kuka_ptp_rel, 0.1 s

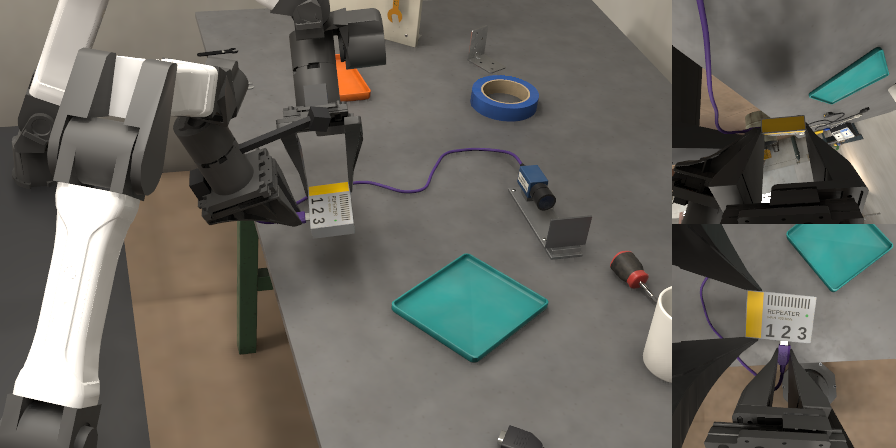R joints 63 41 77 47 112 -109, 378 108 894, 44 5 -89, -15 -98 -13, 14. L joints 10 21 100 50 45 -91, 430 144 910, -2 -71 -70, 97 -19 17, 54. Camera 128 -989 1716, 22 77 -59, 97 -23 6

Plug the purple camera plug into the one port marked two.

R: GRIP(9.4)
L: PTP_REL {A1 0.00, A2 0.00, A3 0.00, A4 0.10, A5 0.00, A6 0.00}
L: GRIP(44.1)
